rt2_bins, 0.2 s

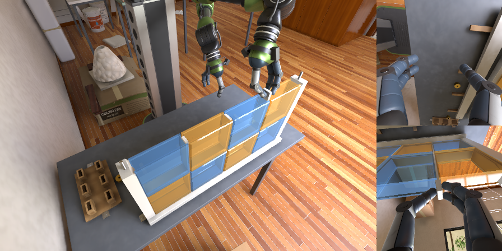R 743 -13 339, 34 9 -94, -3 100 9, 9, tips 0 -13 145, 12 13 147, -12 13 147. L 447 20 152, -3 0 -100, 100 -1 -3, 81, tips 0 50 145, 12 -49 147, -12 -48 146. Base. Camera 1016 -453 706, -58 34 -74, 53 85 -3

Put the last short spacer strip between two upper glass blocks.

0 128 125 140 128 132 134 215 128 122 128 128 134 128 128 133 128 128 128 128 128 128 128 90 128 128 128 128 128 128 128 128 128 128 128 128
